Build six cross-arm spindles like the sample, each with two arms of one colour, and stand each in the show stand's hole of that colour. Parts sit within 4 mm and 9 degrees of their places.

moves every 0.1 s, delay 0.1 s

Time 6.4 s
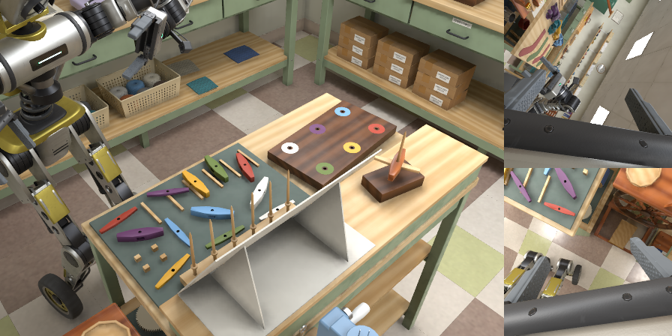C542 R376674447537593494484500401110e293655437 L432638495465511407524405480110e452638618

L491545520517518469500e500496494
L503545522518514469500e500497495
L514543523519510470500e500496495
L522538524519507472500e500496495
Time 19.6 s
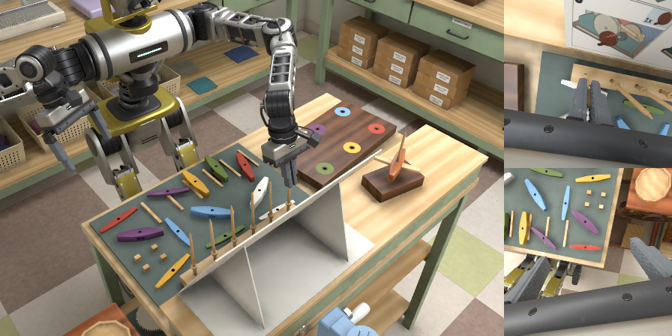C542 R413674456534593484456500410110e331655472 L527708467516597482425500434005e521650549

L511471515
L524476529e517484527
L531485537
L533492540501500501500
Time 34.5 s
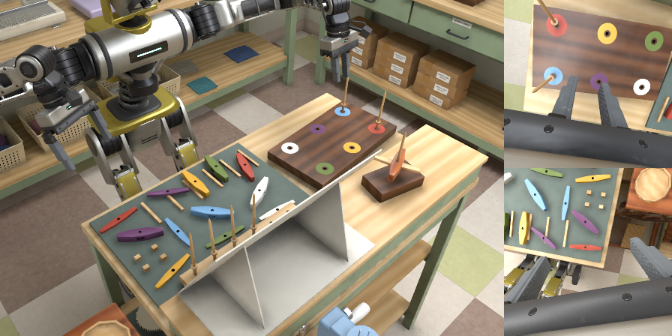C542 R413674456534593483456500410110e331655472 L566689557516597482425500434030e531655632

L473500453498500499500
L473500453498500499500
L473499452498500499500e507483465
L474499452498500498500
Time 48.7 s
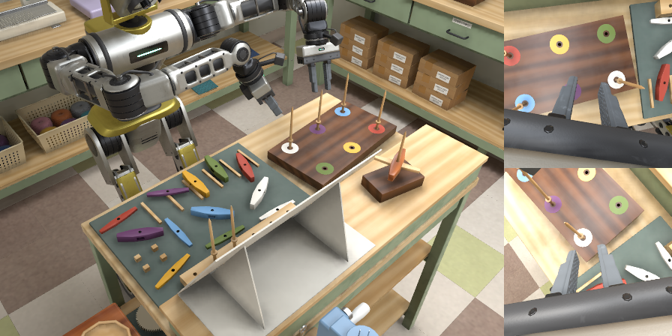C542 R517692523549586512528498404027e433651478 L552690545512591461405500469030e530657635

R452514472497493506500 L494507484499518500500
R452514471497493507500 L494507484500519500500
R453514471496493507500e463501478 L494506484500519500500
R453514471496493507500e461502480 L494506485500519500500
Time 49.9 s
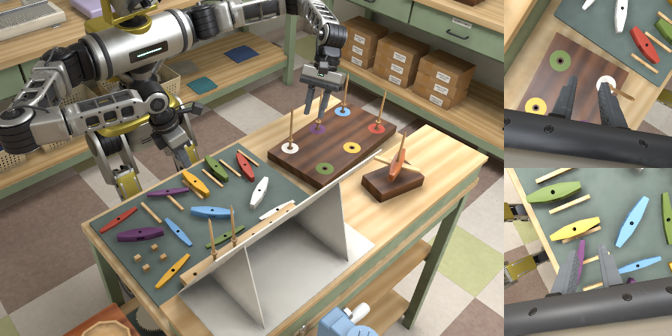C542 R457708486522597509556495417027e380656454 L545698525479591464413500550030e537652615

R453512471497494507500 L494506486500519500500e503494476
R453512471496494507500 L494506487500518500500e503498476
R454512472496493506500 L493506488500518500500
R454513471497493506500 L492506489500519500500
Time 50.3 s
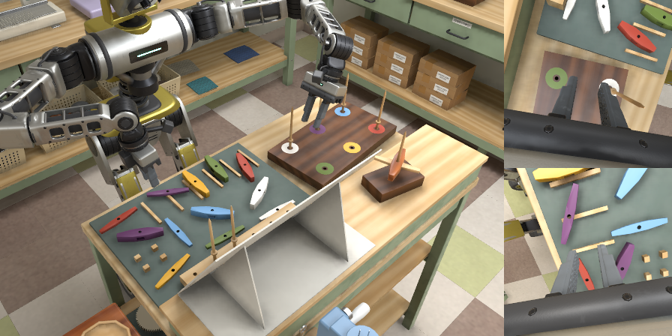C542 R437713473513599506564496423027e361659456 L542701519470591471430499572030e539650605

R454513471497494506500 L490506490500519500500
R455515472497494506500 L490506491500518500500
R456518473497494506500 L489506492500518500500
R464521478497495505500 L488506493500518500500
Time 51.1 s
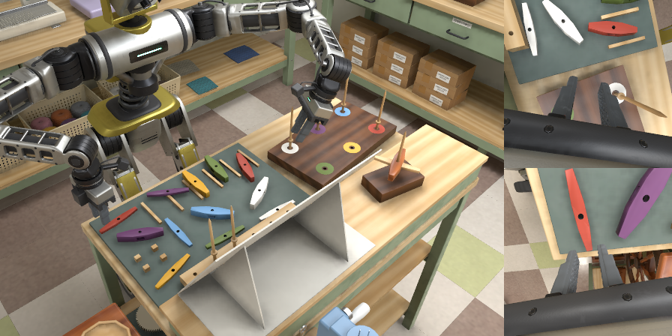C542 R409728456500600500574500433027e338664466 L532706512459591492479500598030e539653588

R500500500500500500500 L485507496500518500500
L485506496500519500500
L485506497500519500500
L486506496500518500500
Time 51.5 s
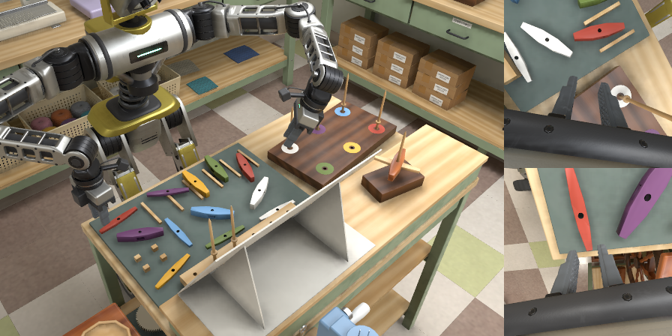C542 R408728455500600500575500433027e338664466 L526709510458591503507500600030e538653580

L486506496500518500500
L485506496500518500500
L485506497500519500500
L486506496500519500500
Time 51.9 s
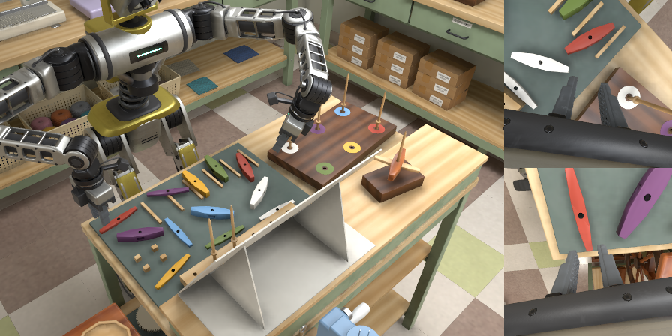C542 R409728455500600500575500433027e338664466 L519711509461591514534500594030e536654573

L486506496500518500500
L486506496500518500500
L487506496500519500500
L487506496500519500500e491498483
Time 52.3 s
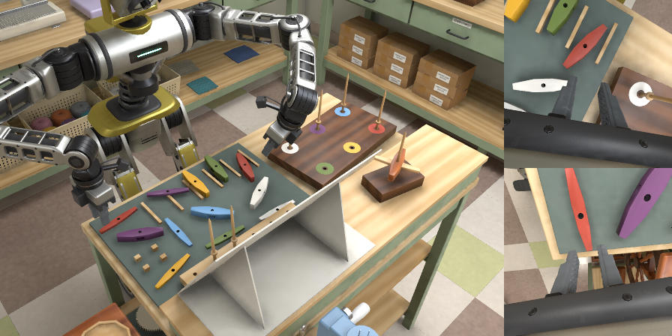C542 R409728456500600500575500433027e338664466 L513714507466591525559500581030e533656566

L486506496500518500500
L486507496500518500500
L486508496500518500500
L487509495500518500500
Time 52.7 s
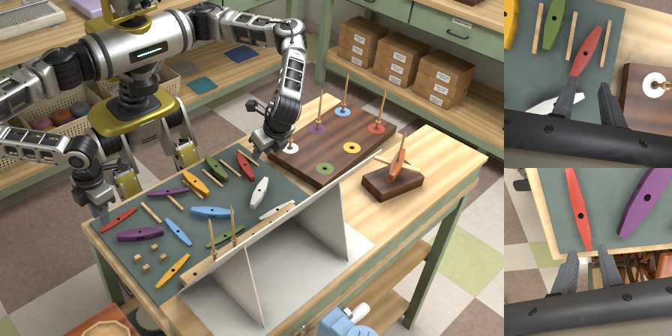C542 R409728456500600500575500433027e338664466 L508717505474591533578500562030e529656559

L487512495500518500500
L490517496500515500500
L494521498500510500500
L497518499500505500500
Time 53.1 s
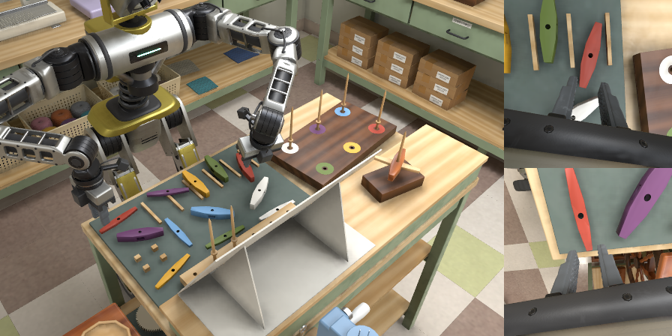C542 R408728455500600500575500433027e338664466 L503723503482591538591500542030e525658553

L499510500
hold
hold
hold
R501507501e501498498 L500507500
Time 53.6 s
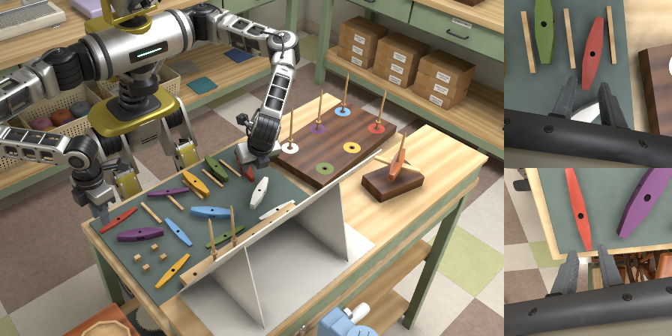C542 R409728456500600500575500433027e338664466 L502726503484591539592500539030e524661551

R501513501 L500513501500499501500
R501516501 L500517501
R500516501 L500516500
R500515500 L499515500
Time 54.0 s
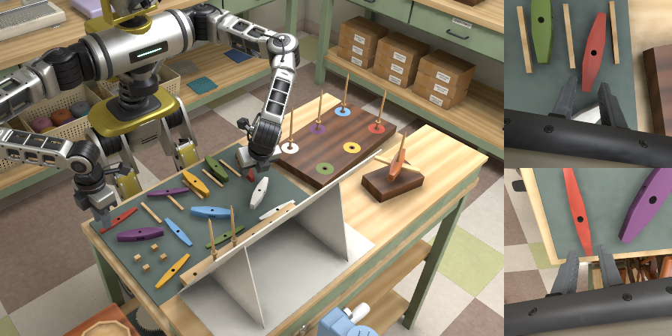C542 R409732456500600500574500433027e339664465 L502731504482591539592501540030e524664551

R500514500 L500513499
R500509500 L500509499
hold
hold
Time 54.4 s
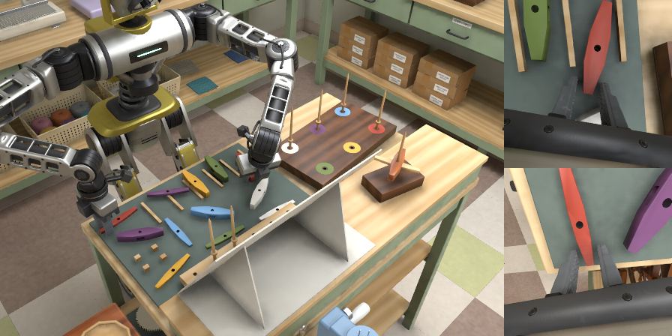C542 R409738456500600500575500433027e339665465 L502737504482591539592501540030e523667551

R500499500500500500473 L500500501500500500470
hold
hold
hold
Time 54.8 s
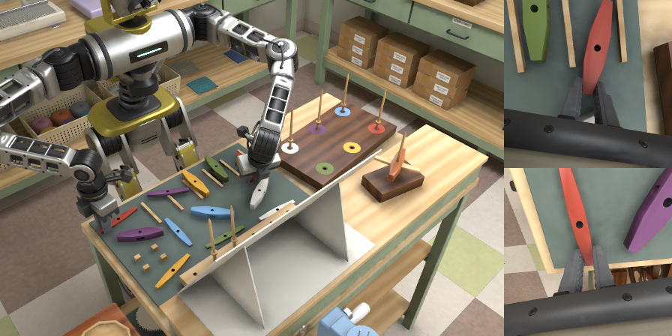C542 R409738456500600500575500433013e339665465 L502737504482591539592501540017e523667551

hold
hold
L500485500
L500472499500499500500
L496471497500492500500
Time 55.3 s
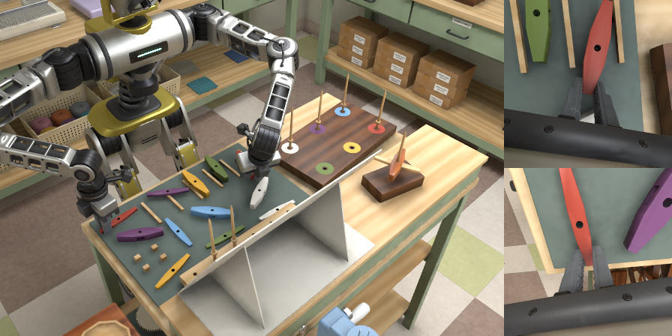C542 R409738456500600500575500433013e339665465 L502733504482591538592501540016e524666551

L491478497501486500500
L489486496501482500500e502492503
L490492495500481500500e503495504
L490496495500481500500e503497504
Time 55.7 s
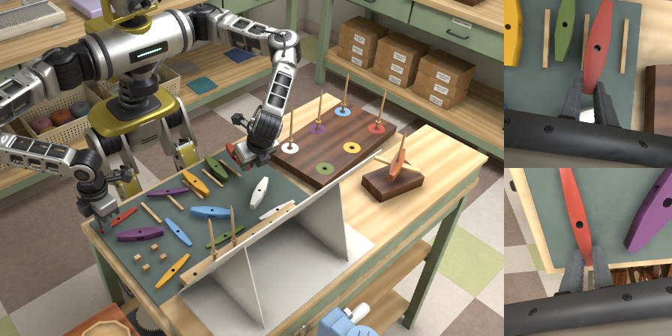C542 R409738456500600500575500433013e339665465 L499724502475590535581500558016e525661552

L489498495500481500500
L489498495500481500500
L490498494499481501500
L490498494499482501500
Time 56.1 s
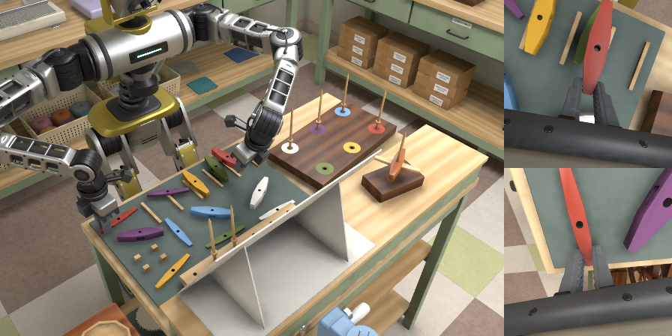C542 R409738456500600500575500433013e339666465 L494723500467591526561500579016e526660554

L490499495500482500500
L490499495500481500500
L490498494500481500500
L491498494500481500500
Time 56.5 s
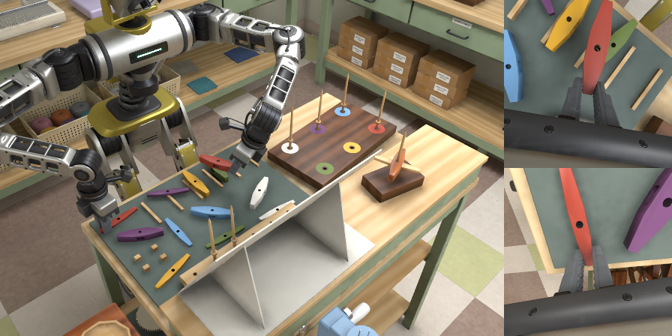C542 R409738456500600500575500433013e339666465 L490723497460591515537500593016e528660557

L491498494500481500500
L491499495500482500500
L491498495500482500500e503493506
L491498494500481500500
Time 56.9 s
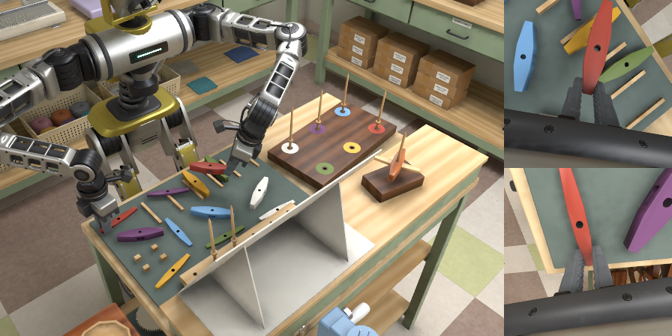C542 R409738456500600500575500433013e339666465 L486722495458591504510500599016e530659560

L491498494500481501500
L491499494500481501500
L491498494500481500500
L491498494500482500500
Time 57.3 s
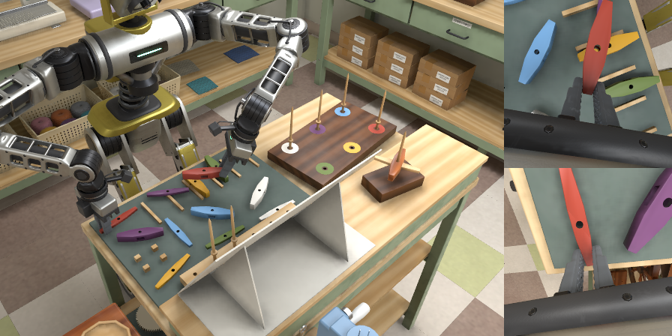C542 R409738456500600500575500433013e339665465 L482721492458590492482500598016e531656562

L492498494500482500500
L493499495500481500500
L492498495499481500500
L492498494499481500500e496484498
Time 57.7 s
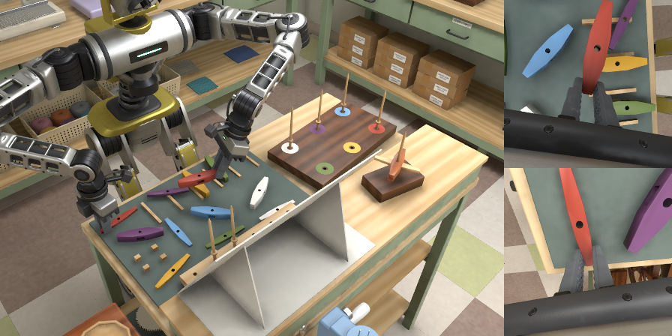C542 R409738456500600500575500433013e339665465 L478721490462591481455500590016e531653562

R500498500 L492498495500481500500e494484495
R500488500 L492498495500481500500e494486495
R501477499500501500500 L492498495500481500500e493486494
R509469495500505500500 L493498495500481500500e491484493
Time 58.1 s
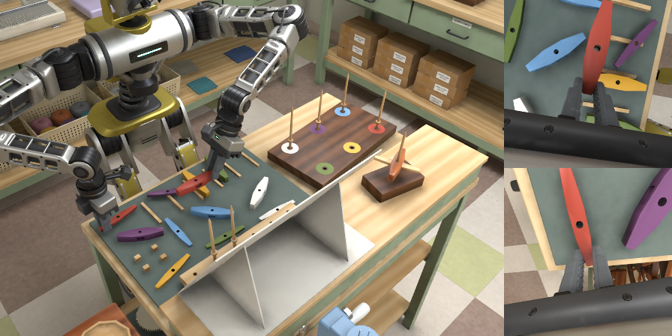C542 R409734456500600500574500433013e339665465 L475720488469591471432500574017e529647561

R517466489500509500500 L493498495500481500500e489484491
R525470484500513500500 L493499495500481500500e488483491
R530477483500516500500 L493498495500481501500e486483490
R535483486500516500500 L493498495500481501500e486484490
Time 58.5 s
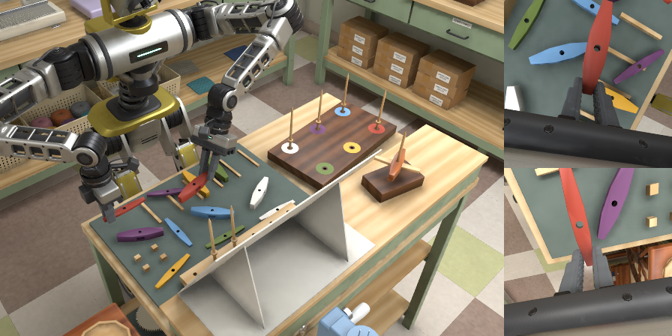C542 R417721451500600500563500423013e344662462 L472719485478591464415500552017e524640558

R536486490500513500500 L493498495500481500500
R531492499500508500500 L493498496500481500500
R523497506 L493498496500481500500
R513499505 L493498496500481500500
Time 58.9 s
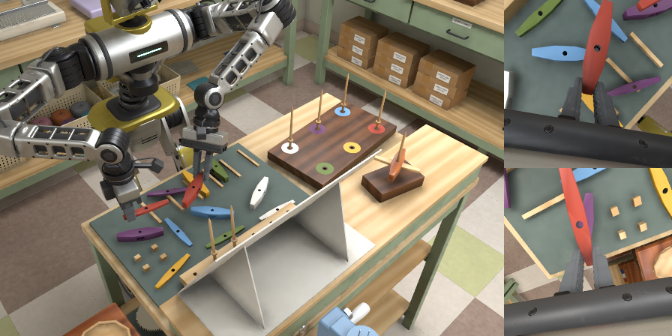C542 R431716448500600500550501413013e358660456 L469718483489591459403500526017e518634553

L492498496500481500500
L493498496500481500500
L493498496500481500500
L493498496500481500500
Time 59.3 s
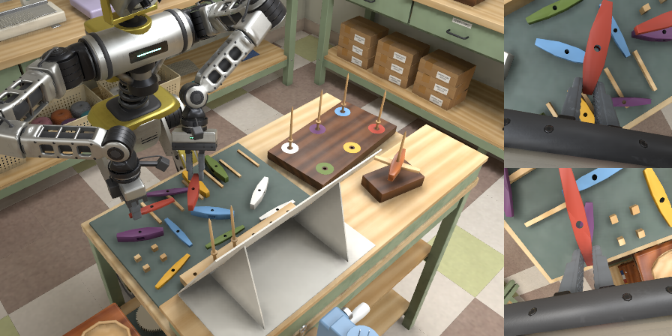C542 R433716449500600500550500413013e361659456 L466718482501591458400500498017e511631548

L493498496500481500500e480495488
L492499496500481500500e479495488
L491499496499481500500
L488498495499482500500
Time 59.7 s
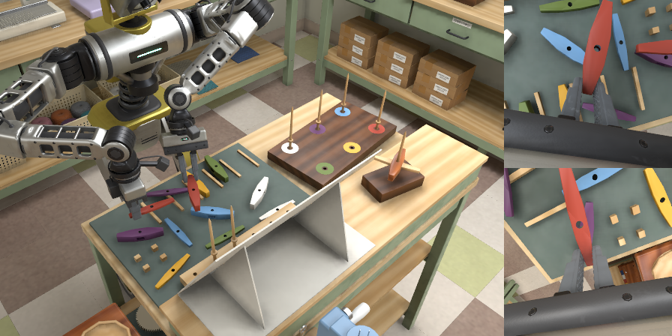C542 R433716449500600500550500413013e361660456 L463717480513591460405500470017e503629543

L485498492500484500500
L481499490500489500500
L480500490500494500500
L487500493
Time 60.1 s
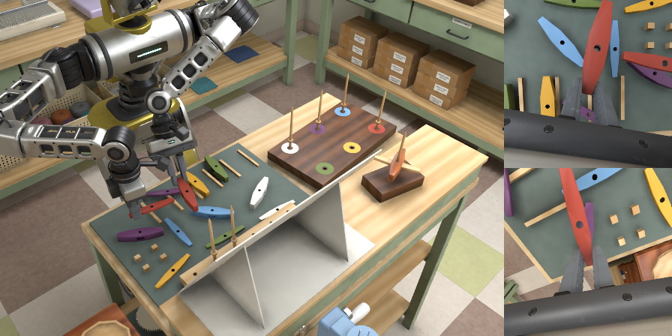C542 R433716449500600500550500413013e361660456 L456717476521591463413500451017e494630537

hold
L500500500500500501500
hold
hold
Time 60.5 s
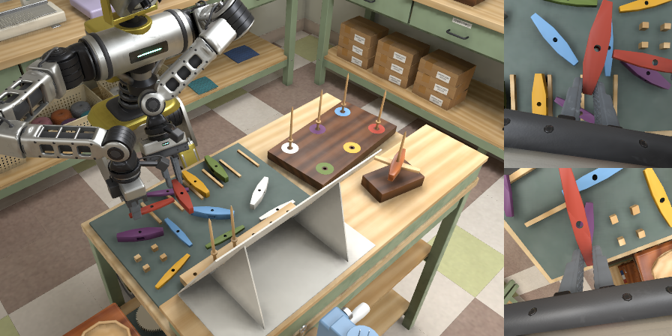C542 R433716449500600500550500413013e361660456 L454717475521591463413500450017e491631535

R501500502499502500500
R502500504
R504500505500501500500
R507500505
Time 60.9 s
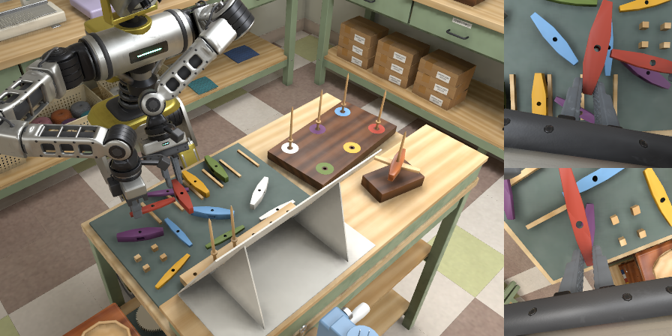C542 R433716450500600499548499413013e361660456 L454717475521591464413500450017e491631535

R509500505
R510500505
R514500507e512495498
R518500510e518495497 Le498498500
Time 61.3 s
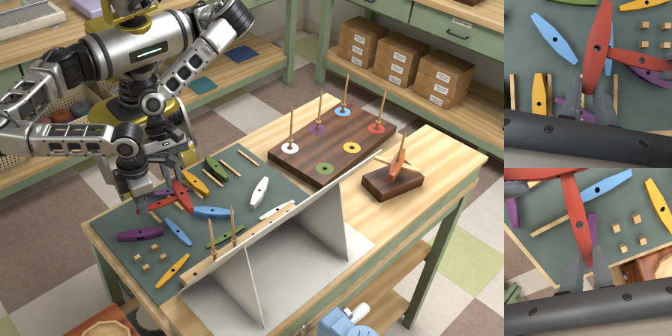C542 R437716453500600500548500412013e365660455 L454717475521591464413500450017e491631535

R521499511 L500499500
R521500512
R520501511
R519500509
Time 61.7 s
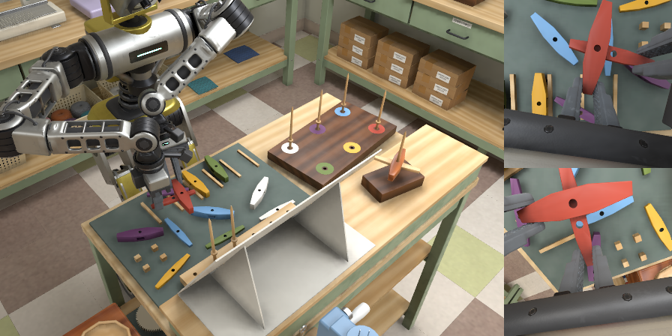C542 R446716457500600500548500412013e373658454 L454716475521591464413500450017e490631535

R511500506
R504500502
hold
hold
R500500500500500500513
